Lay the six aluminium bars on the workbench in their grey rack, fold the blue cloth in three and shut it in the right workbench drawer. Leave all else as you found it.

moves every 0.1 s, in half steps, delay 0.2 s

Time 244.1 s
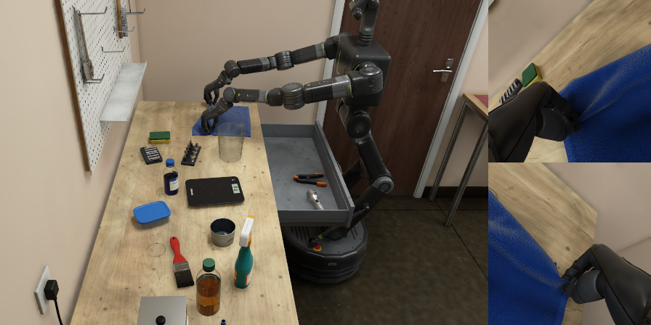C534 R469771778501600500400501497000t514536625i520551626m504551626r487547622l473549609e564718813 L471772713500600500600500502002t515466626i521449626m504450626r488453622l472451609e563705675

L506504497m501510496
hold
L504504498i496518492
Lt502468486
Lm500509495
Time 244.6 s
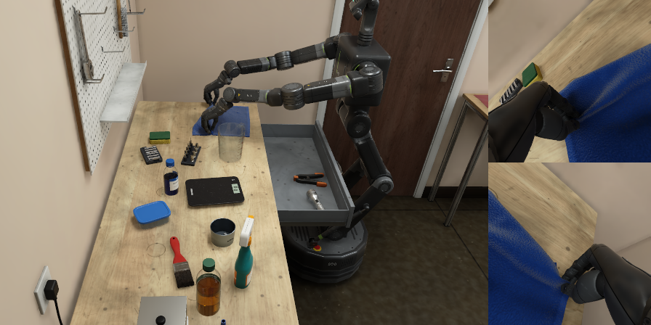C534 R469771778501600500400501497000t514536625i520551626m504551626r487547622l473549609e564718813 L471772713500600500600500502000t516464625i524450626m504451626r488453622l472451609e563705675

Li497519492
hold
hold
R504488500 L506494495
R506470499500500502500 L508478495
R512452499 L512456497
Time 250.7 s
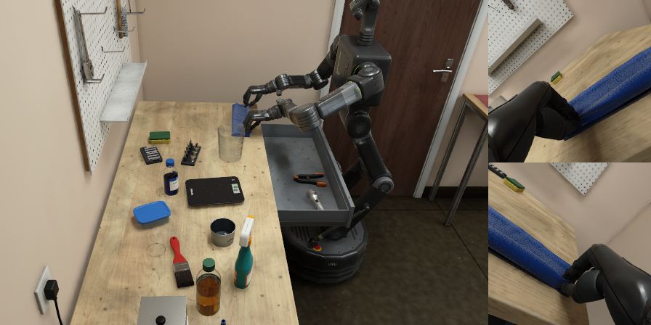C534 R518770779457590499410457497000t514537625i520551626m504552626r487547622l473549609e618751834 L517770715456590499590544501000t515463625i521448626m502452626r488453622l472451609e575712641

R510494499t500480500i498522500m501523500r499525500l500524500 L510494499t500520500i499478500m501475500r500478500l500477500
R512490499t501477500i498523498m500519499r501517499 L512490499t500524500i499479498m502480499r501486499l501485499
R512484499t500488500i499513499m500508499r502507499l501508499 L512486499t500513500i500489499r501491499l501492499
R512472499i499505500m500502500l501504499 L512474499t500504500m501497500r500494499l501495499
R508462499i500500501 L508462499i501500500l501496499
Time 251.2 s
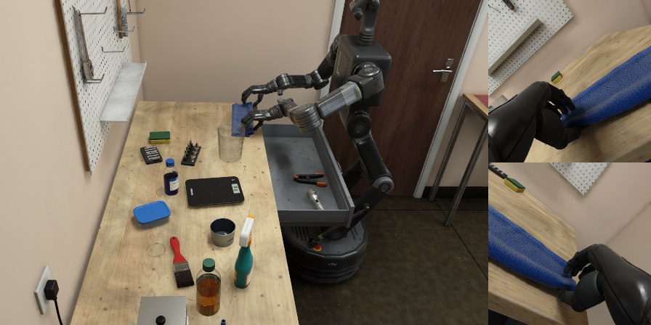C534 R519769779457590499410457497037t515521624i522572626m504575625r486573622l471575610e619751835 L519769715456590499590544501037t515479624i521427626m504426625r487430622l471427610e575712641

R486454495499498494500t500501500 L488454499501502494500i500501500r500498500e491464493
R459454490501498486500i500499500 L462454497501502486500t500499500
R428470486501496472500 L433470496500504474500
R414490486503494464500 L419490497499506464500
R421496487503494466500 L423496497501508464500e478458522
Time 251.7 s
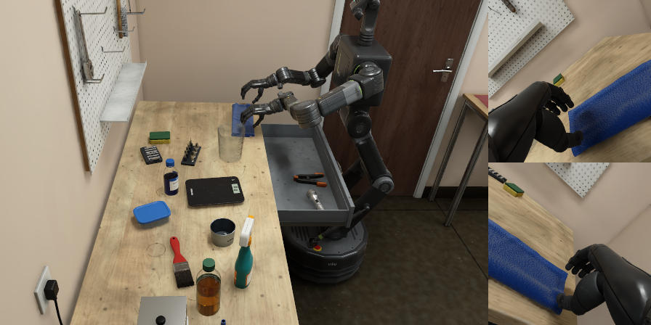C534 R517760779461592498408461497044t515517624i521577626m504577625r488576622l472579609e612748835 L517760714460592499592540501044t515483624i521424625m505423625r487423622l472421609e574705639

R439498489501496472500 L440496497501506470500e480464524
R467496493501498484500 L468494499
L492496501501502494500
L504496500
hold
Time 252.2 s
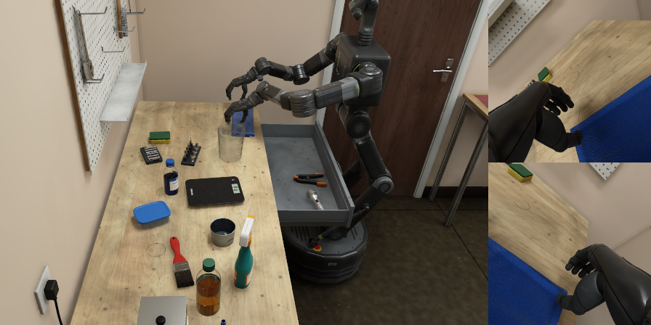C534 R501760776486599499401486492044t515517624i521576626m504577625r488576622l472579609e590742826 L501760714485599501599515496044t515483624i521424625m505423625r487423622l472421609e569697644

hold
R500516500502500480500 L502518498498500482500
R502534502503502462500 L502536496499500462500
R502538502502502456500 L502540498500500456500
R504534500501502466500 L504532498501500464500
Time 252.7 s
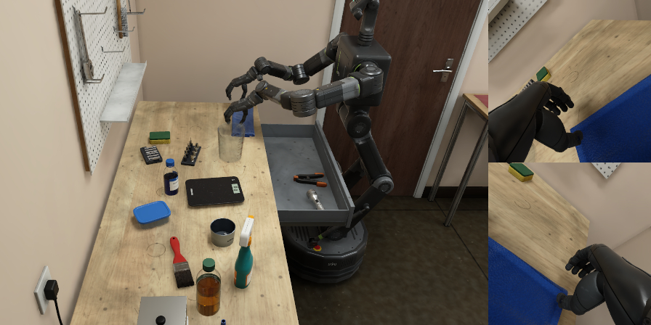C534 R502761776489599499401489492044t515517624i521576626m504577625r488576622l472579609e589741825 L502761714489599501599511495044t515483624i521424625m505423625r487423622l472421609e569697644

R504524500500500480500 L506526497500500480500
R506520499 L506520497
R506518501 L506518499
R504518500 L504516500
L502512498
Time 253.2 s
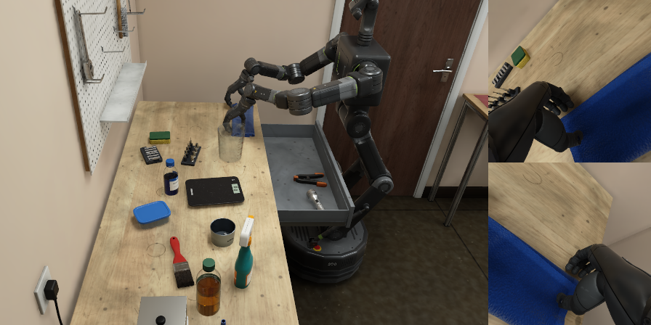C534 R503769777515599500401515493044t515517624i521576626m504577625r488576622l472579609e583739821 L503769714514599501599486495044t515483624i521424625m505423625r487423622l472421609e567699650

R500502500 L502504498
hold
R502498500
hold
R502500500
R504502500 L502502500
R504504500 L502504500t499500500
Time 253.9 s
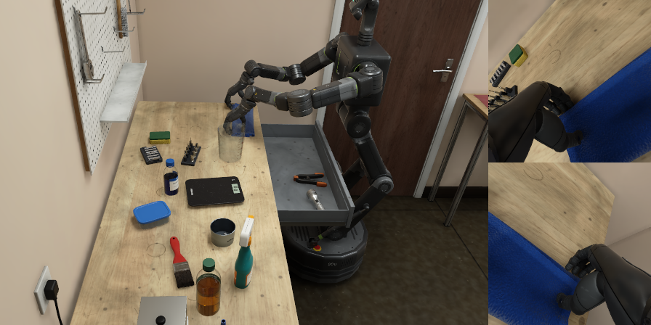C534 R503772777514599500401514493044t515517624i521576626m504577625r488576622l472579609e584740821 L504772714514599501599486495044t515482624i521424625m505423625r487423622l472421609e567700650

R504506500t500500501 L502506500
R502506500 Lm499500500
R504508500 L504506498i500499500
hold
R504506500 Lt499500501
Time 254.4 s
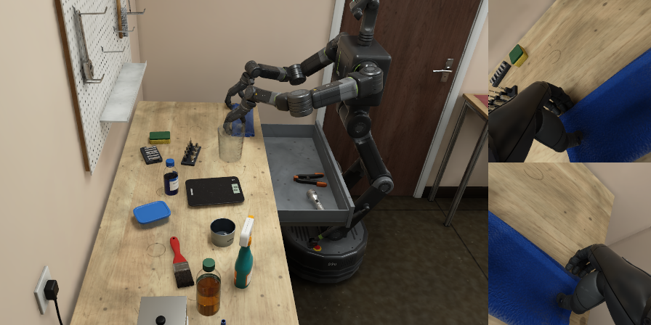C534 R503772777514599500401514493044t515518625i521576625m504577625r488576622l472579609e584740821 L503772714514599501599486496043t515483624i521425625m504424625r487423622l472421609e567700650

Li500499501
hold
Li500498501
L504508500
Rt499500499
Lt499500499i500497500
hold
Rt500503500i500498500m500497500r500497500l500497500 Lt500495499i500502500m500503500r500503500l500503500
Rt500505500i500495500m500495500r500494500l500494500 L504506498i500504500m500505500r500505500l500506500
Rm500495500 Lt500495500r500505500
Rt500504500i500495500m500495500r500494500l500494500 Lt500496500i500505500m500505500r500505500l500506500
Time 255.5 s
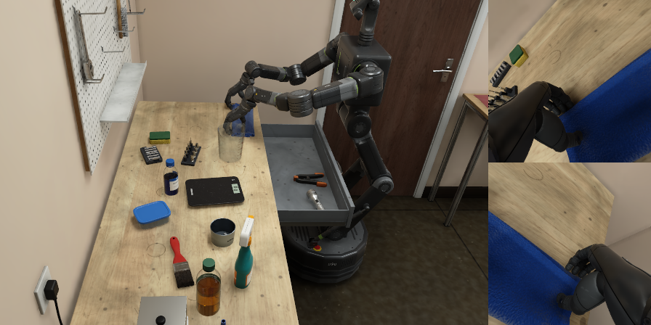C534 R503772777514599500401513493042t515518624i521575625m504575625r488575622l473577609e584740821 L503772714513599501599487496041t515482624i521425625m504425625r487425622l472423609e567700650

Rt500504500i500495500m500495500r500494500l500495500 Lt500496500i500505500m500505500r500505500l500505500
Rt500504500i500495500m500495500r500494500l500495500 Lt500495500i500505500m500505500r500506500l500505500
R504506500t500505500i500495500m500495500r500494500l500495500 Li500505500m500505500r500506500l500505500
Rt500505500i500495500m500495500r500494500l500495500 L504506500t500495500i500505500m500505500r500506500l500505500
Rt500506500i500495500m500495500r500494499l500495500 Lt500494500i500505500m500505500r500506500l500505500
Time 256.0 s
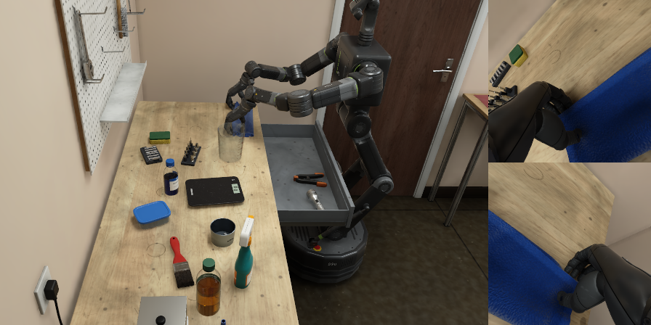C534 R503772777514599500401514493032t515521624i521569625m504567625r488566622l473569609e584740821 L503772714514599501599486495032t515479625i521431625m504432625r487433622l472431609e567700650

Rt500506500i500495500m500495500r500494499l500495500 Lt500493500i500505500m500505500r500506500l500505500
R502506500t500502500i500495500m500495500r500494500l500495500 L502506498t500497500i500505500m500505500r500506500l500505500
Ri500495500m500495500l500495500 Lt500498499i500505500m500505500r500506500l501505500
Ri500495500m500495500r500495500l500495500 Li500506500m500505500r500506500l501505500
Ri500494500m500495500r500494500l500495500 Li500506500m500505500r500506500l500505500
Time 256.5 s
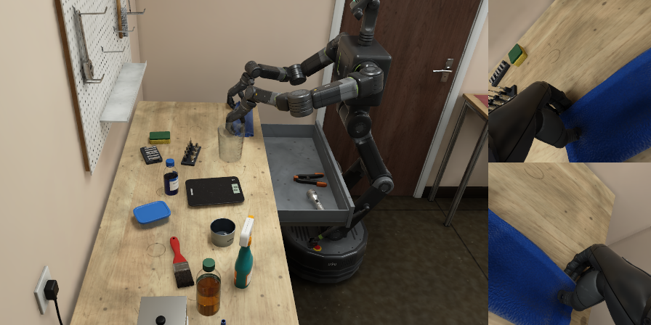C534 R503773777514599500401514493022t515523625i521561626m504559625r488556622l473560609e584740820 L504772714514599501599486495022t515477625i521439626m504441625r487443622l472440609e567700650

Ri500494500m500495500r500494500l500495500 Li500506500m500506500r500506499l500505500
Ri500494500m500494500r500495500l500495500 L504506500i500507500m500506500r500506499l500505500
Ri500493499m500494499l500495500 Li500507499m501506499l500505500
Ri500493498m500494499l500495500 Li500507498m501506499l500504500
Rt500513498m500498499l500497500 Lt501485497i499507497m501504498
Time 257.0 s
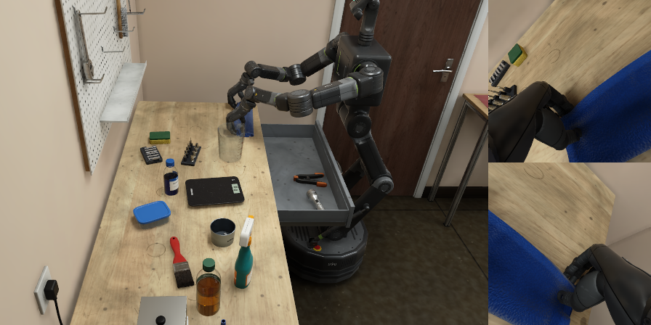C534 R503773777515599500401514493016t515522625i521554626m504552626r487549622l472553609e584740820 L504772714514599501599486496016t515478624i521446626m503448626r487451622l472447609e567700650

Rt502525494i499492496m500496497 L504506498t502474494i499511496m500506497
Rt503535489i498487494m501493496 Lt503465489i498515493m500508495
Rt503534488i498486494
Rm501492496 L500508498t503468489i497515493m501509496
Rt503532488i499484493
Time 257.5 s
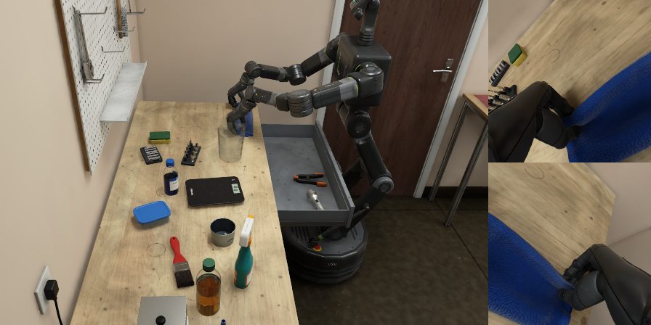C534 R503773776515599500401515493007t515527624i521549625m504549625r487547622l472549609e584740820 L504772714514599501599486495007t515474624i522452625m503452625r487453621l472451609e567700650

Rt503533488m500490495 Lt503468488i496516492
Lt503466488
Ri500483492
Rt504533488
hold
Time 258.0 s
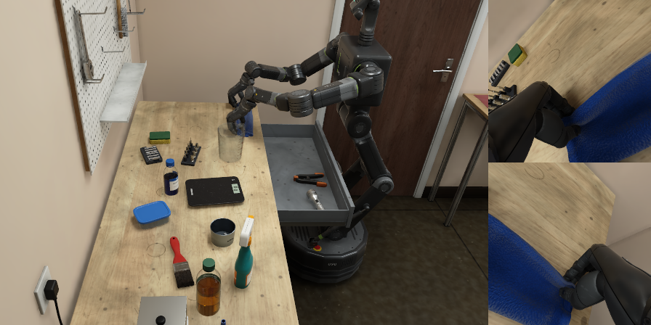C534 R503773776514599500401514493006t514528624i519549625m503549625r487547622l472549609e584740820 L504772714514599501599486495005t515472624i522451625m502453625r487453621l472451609e567700650

R502496502 L502500498
R504480502 L504484498498502500500
R508462503i499482492 L508464497
R514442503t504533487m502490495 L514444499
R522434500502500500500 L522436500500500500500
R526438500t503534487 L526440500
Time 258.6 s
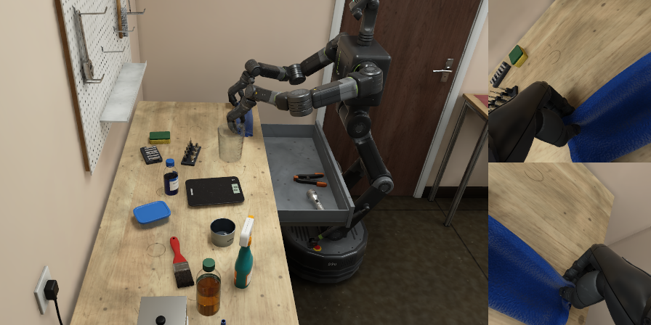C534 R504768777515599500401515493005t515529625i521549625m502549626r487547622l472549609e583739822 L504768714515599500599485495005t515471625i522451625m502453625r487453621l472451609e567697648

R522456500 L522456498
R512476499
L504492500
R500498500 L500498498
hold
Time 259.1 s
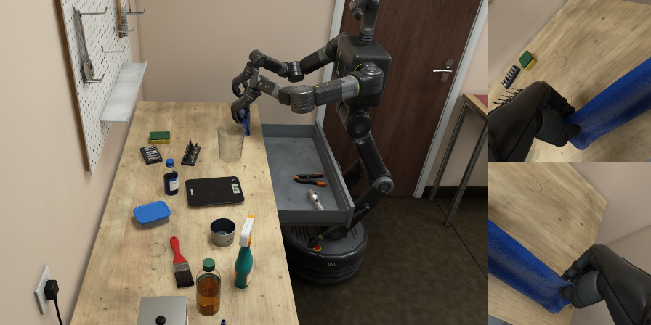C534 R508757777515599501401515493005t516529625i522549625m502548626r488547622l472549609e582737823 L509758714514599500599486495005t515471625i522451625m502452625r487453621l472451609e568693645

hold
hold
hold
hold
hold
hold
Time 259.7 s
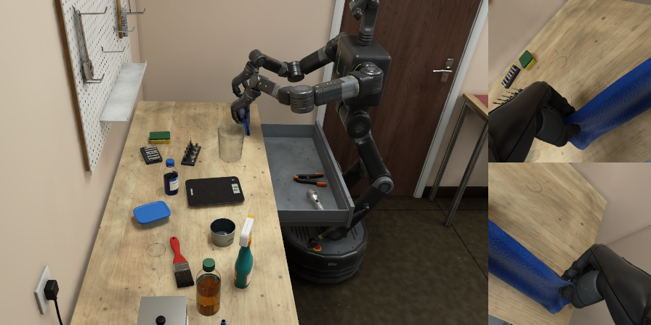C534 R508758777515599501401515493005t516529625i522549625m502548626r488547622l472549609e582737823 L508758714515599500599485495005t515471625i522451625m502452625r487453621l472451609e568693646

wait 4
R504496500 L504496500
R510484499 L512484499e501486494
R520472498498500500500 L520470498
R532458493 L533456493
R541454486 L543450486
R550452473 L554452473
R555458461 L560460458
